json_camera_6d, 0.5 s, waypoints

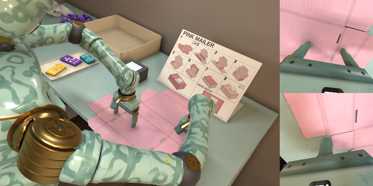R 191 208 929, -10 78 62, -72 -49 49, 0. L -66 108 1008, -10 77 62, -72 -49 49, 100. Base. Camera 733, 10 -78 -62
{"right": {"position": [0.191, 0.208, 0.929], "rotation": [-0.687, 0.397, -0.609, -0.720, -0.488, 0.494], "gripper": 0.000}, "left": {"position": [-0.066, 0.108, 1.008], "rotation": [-0.682, 0.405, -0.609, -0.724, -0.486, 0.489], "gripper": 0.100}, "base": [0.000, 0.000, 0.000]}

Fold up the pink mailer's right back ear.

{"right": {"position": [0.186, 0.186, 0.927], "rotation": [-0.680, 0.399, -0.615, -0.726, -0.487, 0.486], "gripper": 0.000}, "left": {"position": [-0.068, 0.115, 1.013], "rotation": [-0.682, 0.402, -0.611, -0.724, -0.489, 0.487], "gripper": 0.100}, "base": [0.000, 0.000, 0.000]}
